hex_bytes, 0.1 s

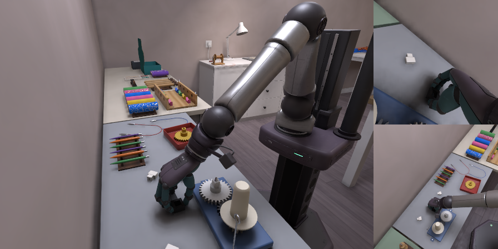R -30 417 396, 0 100 0, -94 0 -35, 27, tips 15 24 125, 24 66 126, 6 66 126, -10 40 66, -21 39 60. Camera 435, -1 43 90, 100 1 0

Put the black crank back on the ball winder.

800800800800800800E1A80C86A7E27F67DB7F18017E27EC8017FF7E58048077E6
